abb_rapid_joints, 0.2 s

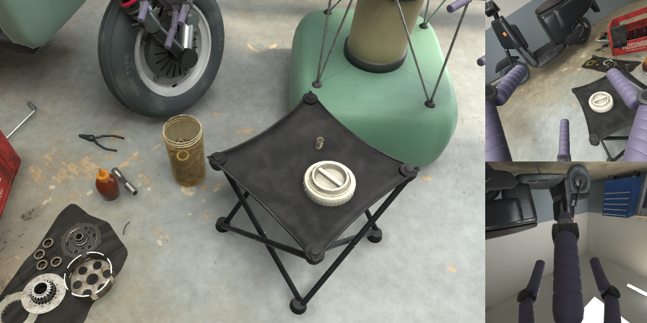R joints 85 64 24 84 101 81 -42, 307 -509 472, 98 -7 -17, -3 88 -48, 77. L joints 33 57 42 96 101 72 -26, 415 24 575, 59 -80 -7, -80 -60 2, 102. Torso joints 25. Camera 1007 -299 970, -61 -5 -79, -8 100 0
T_ROB_R: MoveAbsJ [85.1,63.9,24.4,84.5,100.7,80.6,-42.1], vmax, fine, tool0;
T_ROB_R: g_MoveTo 77.1;
T_ROB_L: MoveAbsJ [32.6,56.6,42.5,95.6,101.5,72.4,-26.4], vmax, fine, tool0;
T_ROB_L: g_MoveTo 102.0;
Set_torso [25.0];

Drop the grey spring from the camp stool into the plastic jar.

T_ROB_R: MoveAbsJ [82.5,61.1,28.8,88.1,104.5,74.9,-58.1], vmax, fine, tool0;
T_ROB_R: g_MoveTo 70.9;
